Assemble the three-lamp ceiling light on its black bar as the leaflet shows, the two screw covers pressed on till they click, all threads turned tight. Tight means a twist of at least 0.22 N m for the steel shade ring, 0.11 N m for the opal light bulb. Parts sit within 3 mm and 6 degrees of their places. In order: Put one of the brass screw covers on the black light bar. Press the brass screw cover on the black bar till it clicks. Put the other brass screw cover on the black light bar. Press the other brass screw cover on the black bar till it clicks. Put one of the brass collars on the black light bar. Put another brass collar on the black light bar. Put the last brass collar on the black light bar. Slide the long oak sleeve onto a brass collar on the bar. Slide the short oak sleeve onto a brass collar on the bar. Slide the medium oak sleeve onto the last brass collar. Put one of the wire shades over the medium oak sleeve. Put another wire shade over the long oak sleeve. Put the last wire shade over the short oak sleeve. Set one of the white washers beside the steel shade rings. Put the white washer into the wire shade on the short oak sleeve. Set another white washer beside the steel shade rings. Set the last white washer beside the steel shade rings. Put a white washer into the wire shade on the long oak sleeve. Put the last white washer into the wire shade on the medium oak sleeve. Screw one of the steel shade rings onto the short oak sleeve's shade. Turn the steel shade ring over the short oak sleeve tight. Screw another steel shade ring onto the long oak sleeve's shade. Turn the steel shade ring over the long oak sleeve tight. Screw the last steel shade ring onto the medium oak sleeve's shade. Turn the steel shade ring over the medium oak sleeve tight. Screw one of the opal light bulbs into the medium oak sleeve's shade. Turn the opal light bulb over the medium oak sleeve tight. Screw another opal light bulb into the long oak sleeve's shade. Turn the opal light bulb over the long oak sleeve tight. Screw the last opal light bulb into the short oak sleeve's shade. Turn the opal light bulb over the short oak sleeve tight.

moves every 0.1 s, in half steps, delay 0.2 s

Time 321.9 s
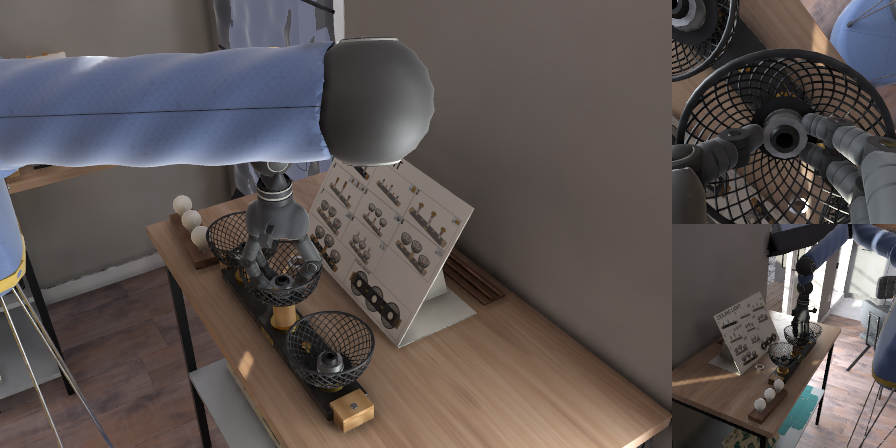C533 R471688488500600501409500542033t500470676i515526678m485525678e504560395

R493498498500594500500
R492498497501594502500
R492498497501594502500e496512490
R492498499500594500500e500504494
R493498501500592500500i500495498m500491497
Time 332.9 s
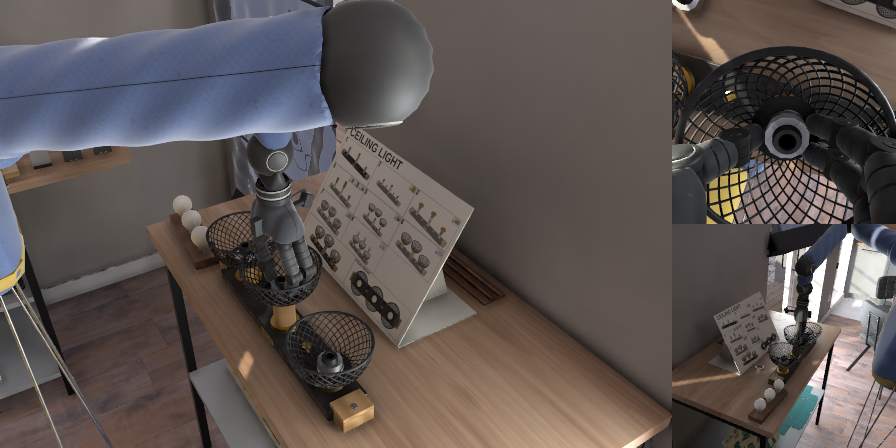C533 R470689489500600500580499440035t500471677i515529679m485528678e504553400

Rt500502499i500496499m500498499
Rt500505498i500492499m500495499
Rt500507497i500491498m500492498
Rt500508497i500491498m500492498
R497496503500506500500t500511496i500490497m500490497e499498496
R497496503500540500500t500517494i500485496m500485496e499502498
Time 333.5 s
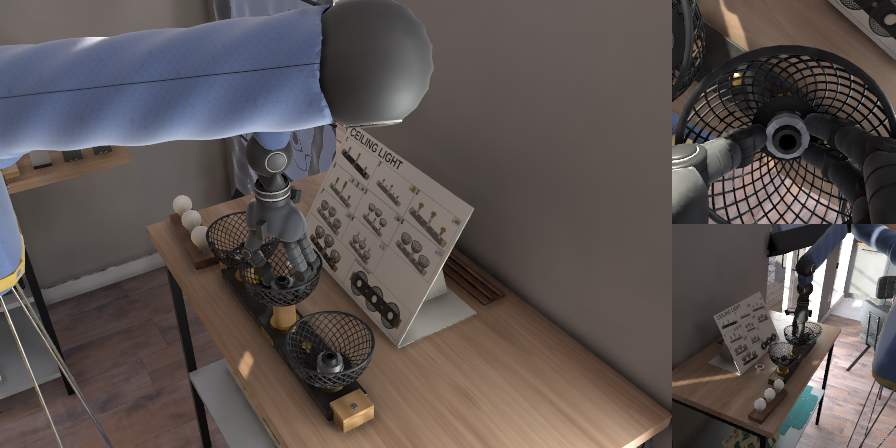C533 R470689489500600500588500452032t500473676i515528678m485527678e504553400

R497496503500578500500
R497496503501594502500t500518493i500484495m500484495e500514484
R497496503501596502500t500519493i500484495
R498498501500596500500e501512486
R498496501500596500500
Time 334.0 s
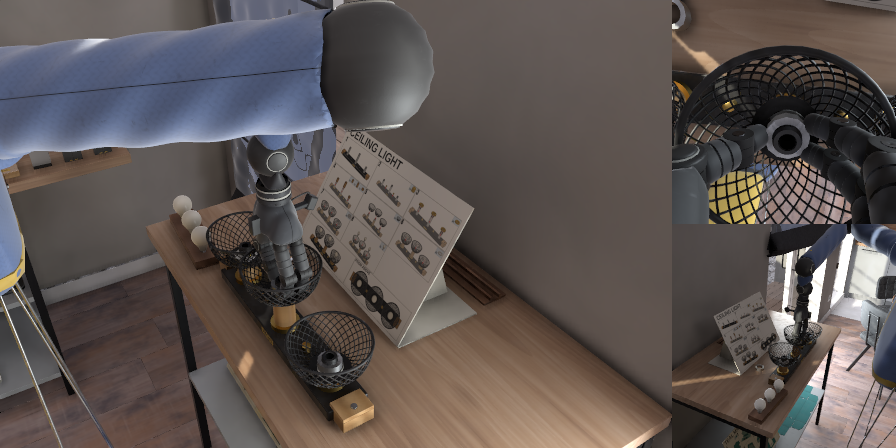C533 R471689489500600500540500408030t500474676i515528678m485527678e504554400

R498496501500598500500e500512484
R497496500500596500500
R497496500500596500500e500514484
R496498498500596500500
R496496498500596500500e498512489
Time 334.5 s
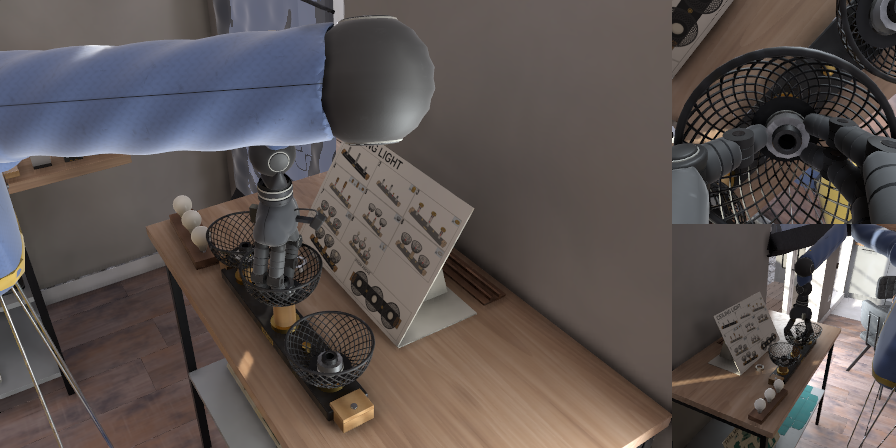C533 R471689489500600500450500413030t500474676i515527678m485526678e504557398

R496496498500596500500
R496498498500594500500e500510484
R494498500500592500500
R494498500500582500500
R494496500500566500500e498510489
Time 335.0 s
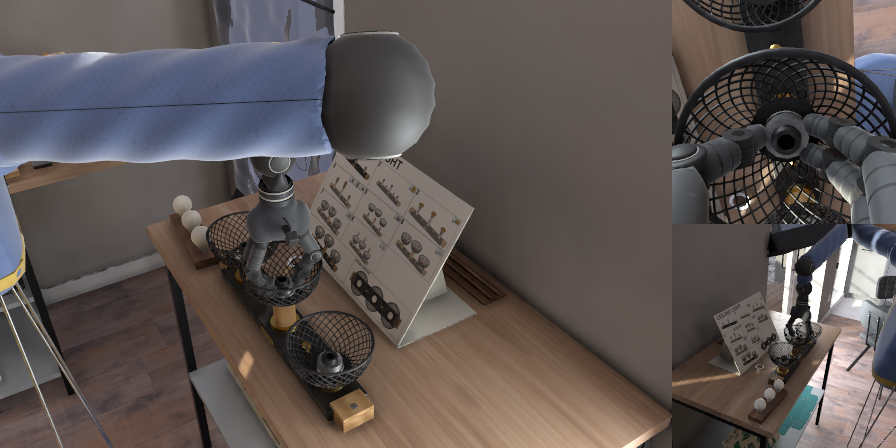C533 R471689489500600500401500485030t500473676i515527678m485525678e504560397

R494496500500554500500
R494496500500550500500
R494496500501548502500e498504486
R492496499501548502500
R492496499500548500500
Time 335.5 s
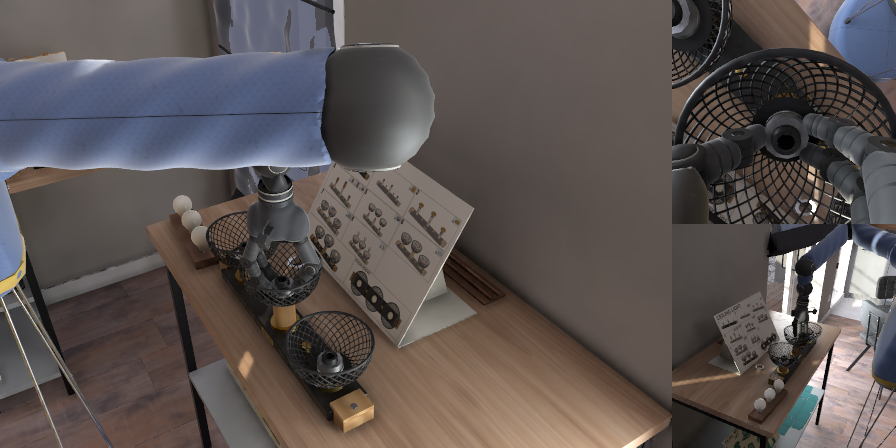C533 R472689488500600500408500540030t500473676i515526678m485525678e504561395

R493496501500548500500
R493496501500550500500
R493496501501550502500e498504489
R493496501501548502500i500487496
R493496501500550500500
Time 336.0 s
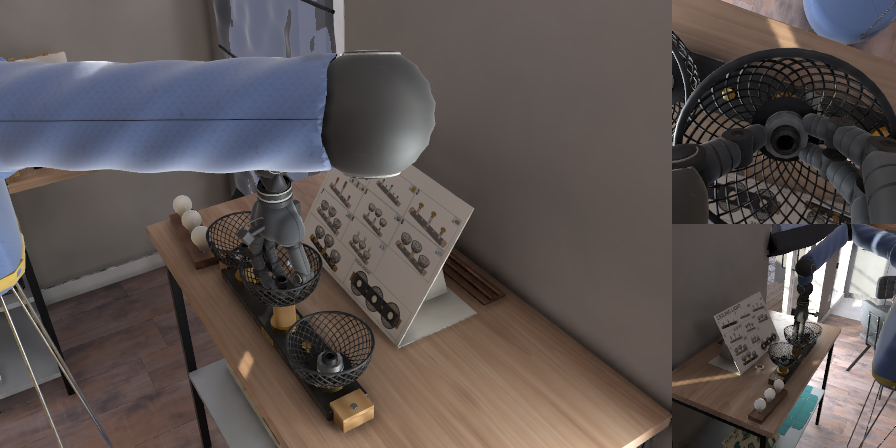C533 R471689488500600500436500577030t500473676i515526678m485525678e504562395

R493496501500550500500
R493496501501550502500
R493496501501544502500e496506493
R497498500500494500500
hold
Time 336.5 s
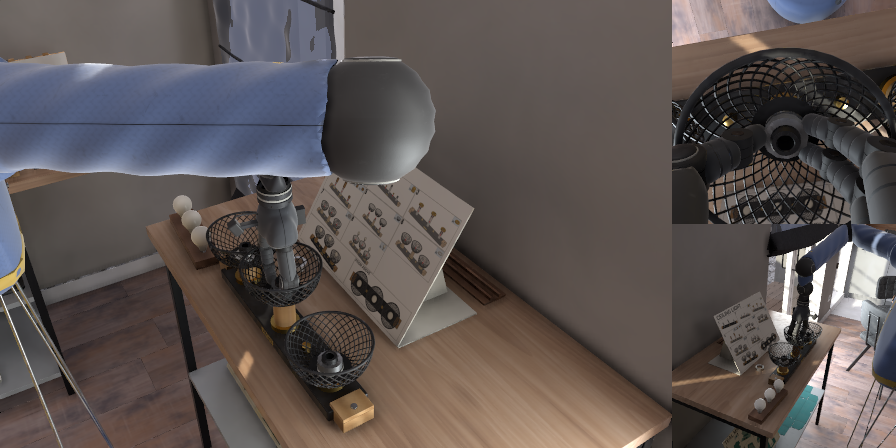C533 R471689488501600500475500597030t500473676i515526677m485525678e504564395

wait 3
Rt500516494i500489497m500489496
Rt500506498i500496499m500496499
R496496501t500499500i500501500m500501500
Rt500498500i500502500m500502500
Rt500497500i500503500m500503500
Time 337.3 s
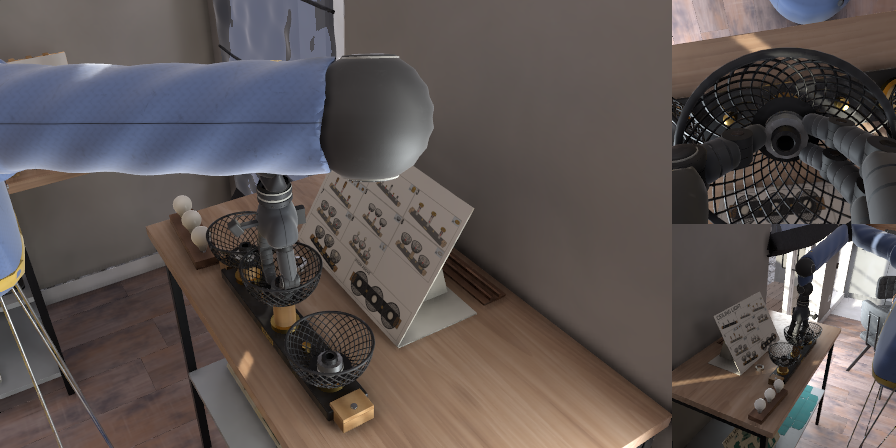C533 R471689488500600500467500594033t500471677i515527678m485526678e504564395

Rt500497500i500504500m500504500
hold
Rt500498500i500501500
Rt500498500
hold
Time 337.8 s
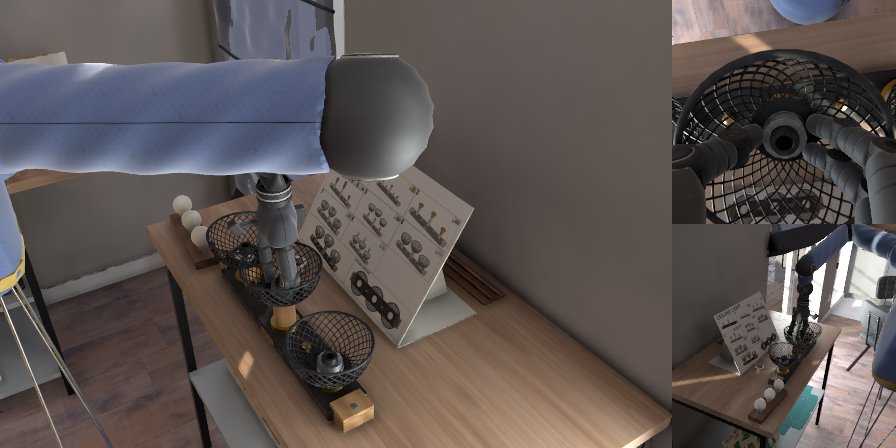C533 R471689488500600500466500594039t500469677i515531678m485531678e504563395

R499496498t500497500
R499478498
R498454501500496500500
R501432510502468499500t500499500
R506420522502434499500t500499500i500502500m500502500e493452495
R518432542500416500500e497454518
R531452563500412500500e503466534
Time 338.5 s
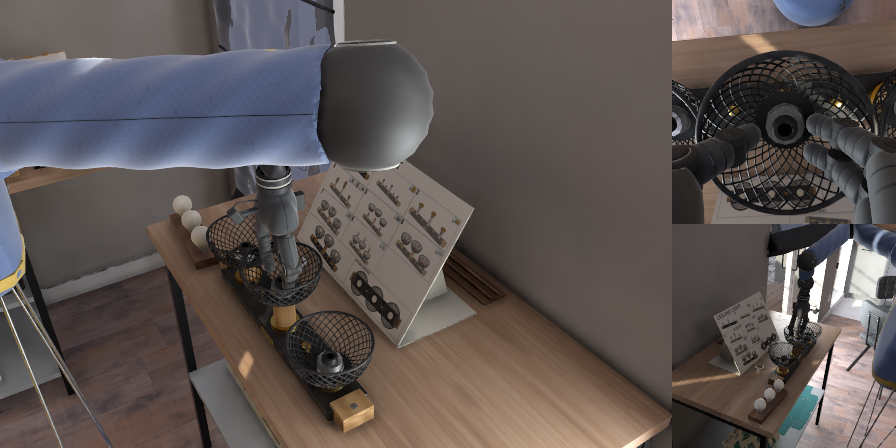C533 R472678489501600501450500587042t500466677i515531678m485531678e503555393

R537472574500412500500m500501500e505480549
R540488577500414500500i500501500e507486557
R537502576502414499500e504478565
R534510576502414499500e503480571
R527522574502414499500e505496570
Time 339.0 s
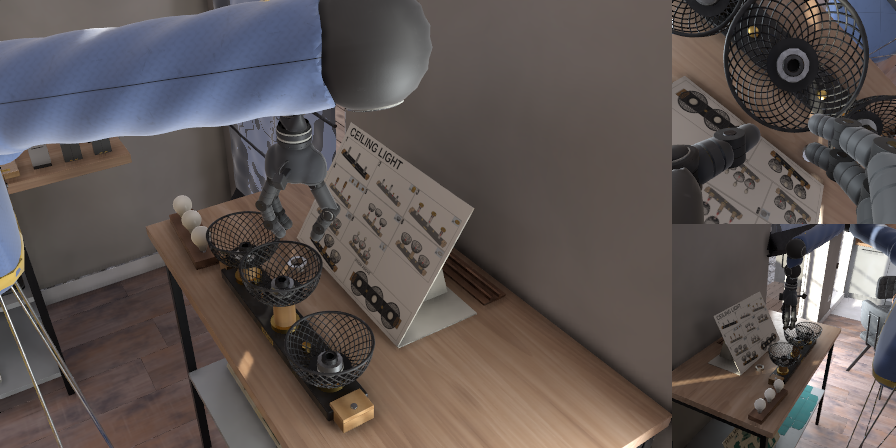C533 R482670507499600501402498521045t500465677i515533678m485533678e504547409

R522536574503412500500e504512575
R516550571502410499500e504520578
R505562567503408497500e503524577
R491570560503406500500e500526579
R474570552502408499500e497528579
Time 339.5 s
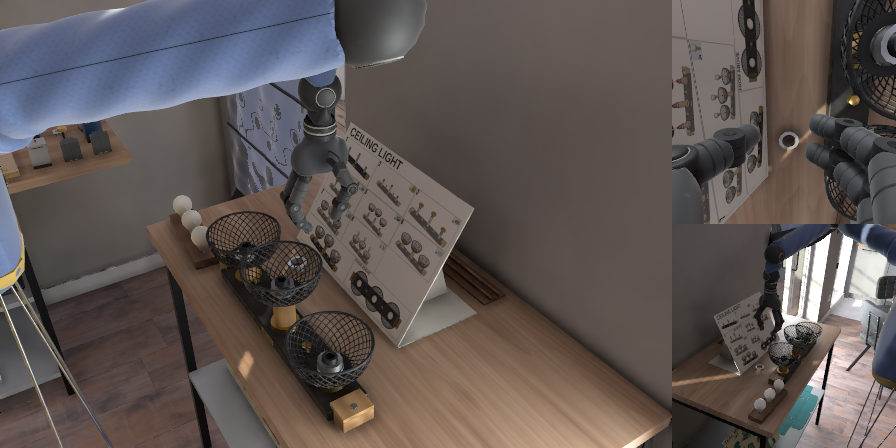C533 R489680527497600500420498441045t500465677i515533678m485533678e505549432

R460568545502410499500e492526583
R449564539502412499500e490522577
R451554532503424500500e490520564
R457542521501446502500
R468526512500468500500
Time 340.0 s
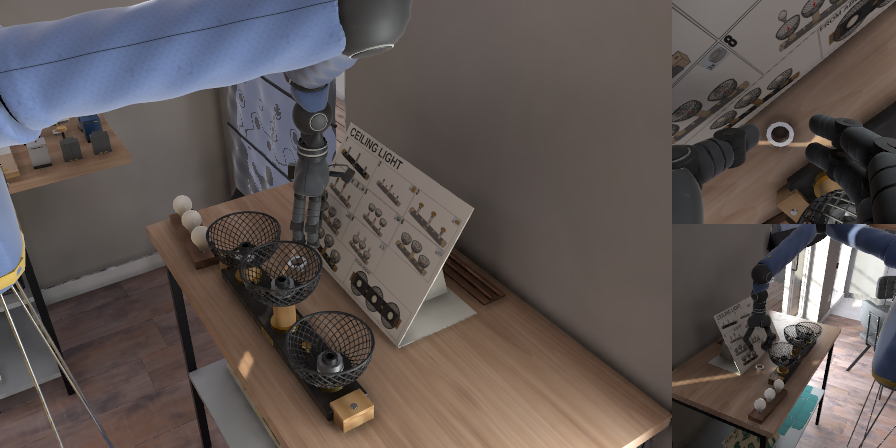C533 R480699540496600498492497400045t500465677i515533678m485533678e502554455

R483512504
R494500502502498499500
hold
hold
R496508501
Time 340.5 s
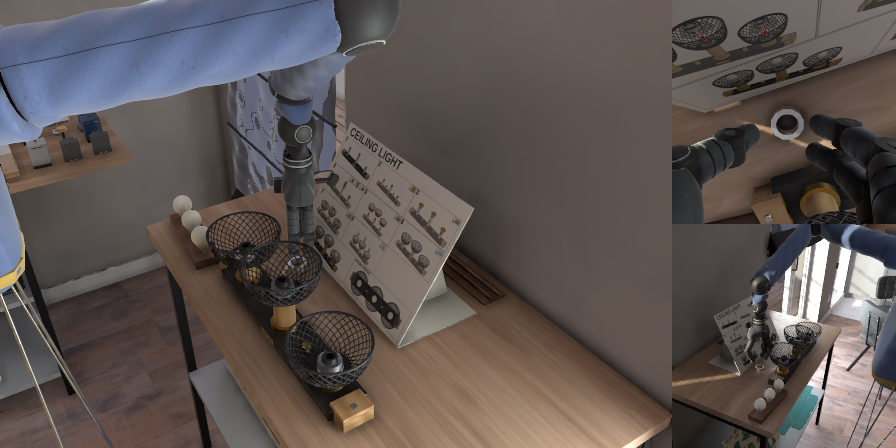C533 R476704543497600497513498401045t500465677i515533678m485533678e501556459

R494522500
R492526497
R490524495
R490524495
R492524497
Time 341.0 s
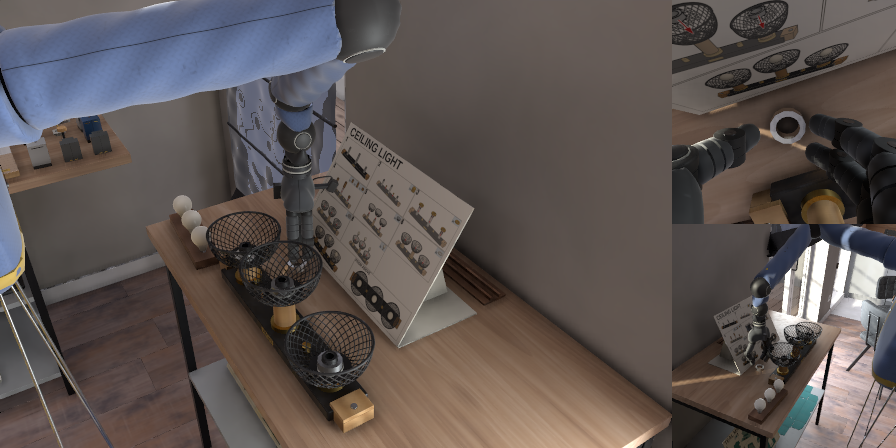C533 R475709543497600497513498401045t500465677i515533678m485533678e502560460

R494524500
R496522501
R497512500
hold
hold
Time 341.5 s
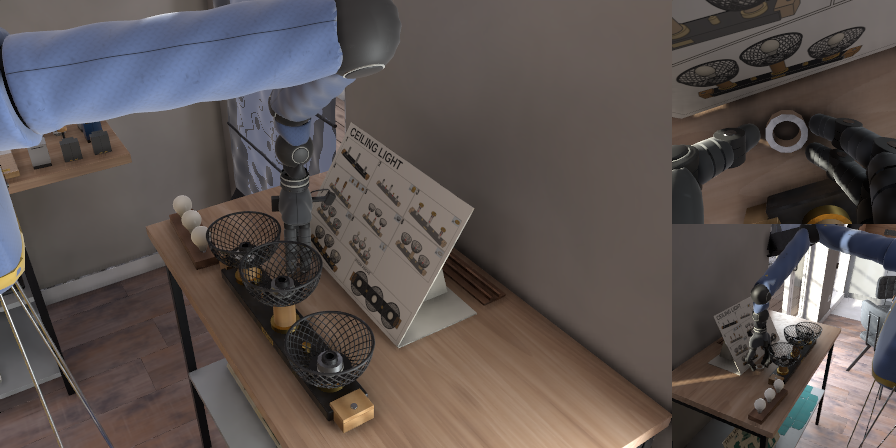C533 R474716542496600497513498401045t500465677i515533678m485533678e502564461

Rt500504500i500496500m500496500
Rt500505500i500495500m500495500
Rt500505500
Rt500505500i500495500m500495500
Rt500505500i500495500m500495500
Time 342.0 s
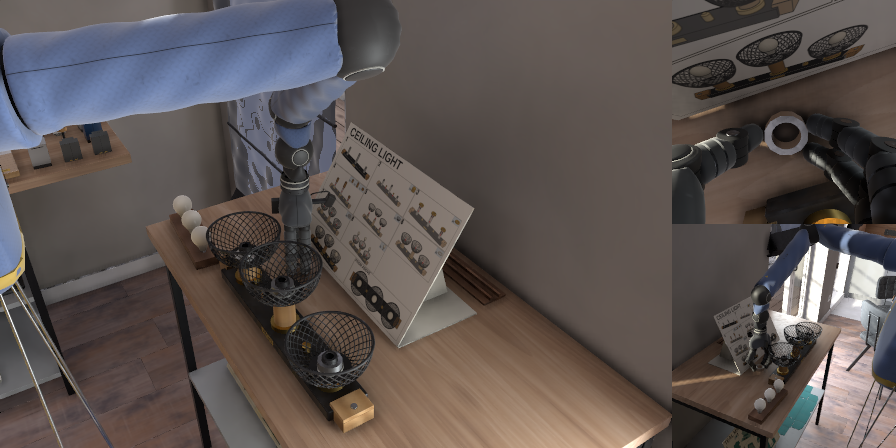C533 R474716542497600497513498401035t500470677i515529678m485528678e502564461

Rt500500499i500499500m500499500
Rt500503499i500499499m500499499
Rt500506498i500496499m500497499
Rt500509497i500495498m500495498
Rt500508498i500494499
Rm500494498
